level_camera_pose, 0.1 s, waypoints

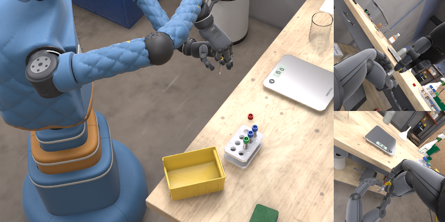R 85 1373 1311, 0 100 0, 67 0 -74, 8, tips 16 33 124, 24 58 124, 6 58 124, -14 43 56. L 82 1411 1316, 34 0 -94, -94 0 -34, 35, tips 17 -15 123, 25 -61 116, 6 -73 124, -16 -80 117. Camera 1409, -6 78 62, 100 7 0
R521843578500600500567500426008t500500500i500500500m500500500r500500500 L521853579534500406406500466035t500500500i500500500m500500500r500500500

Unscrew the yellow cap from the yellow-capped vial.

R521843578500600500568500426000t502512497i499493498m500493497r500499500 L521853579534499406406500466036t500501500i500499501m500499501r500499501
